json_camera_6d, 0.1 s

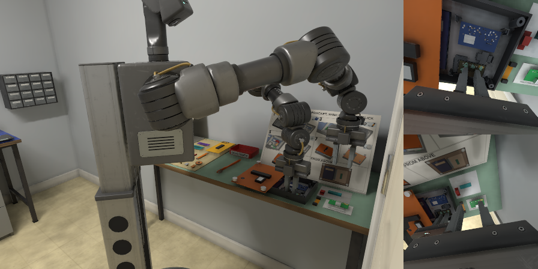R 478 94 835, 4 95 30, 76 16 -63, 34. L 326 205 900, 4 95 30, 76 17 -62, 15. Base. Camera 1299, -4 -95 -30
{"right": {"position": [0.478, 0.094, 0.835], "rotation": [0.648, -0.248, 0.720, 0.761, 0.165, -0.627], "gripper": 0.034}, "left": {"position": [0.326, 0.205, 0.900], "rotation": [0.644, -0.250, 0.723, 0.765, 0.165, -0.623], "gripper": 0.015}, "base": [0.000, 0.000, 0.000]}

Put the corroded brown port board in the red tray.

{"right": {"position": [0.478, 0.094, 0.835], "rotation": [0.648, -0.248, 0.721, 0.761, 0.163, -0.628], "gripper": 0.034}, "left": {"position": [0.326, 0.198, 0.898], "rotation": [0.643, -0.250, 0.724, 0.765, 0.164, -0.623], "gripper": 0.000}, "base": [0.000, 0.000, 0.000]}
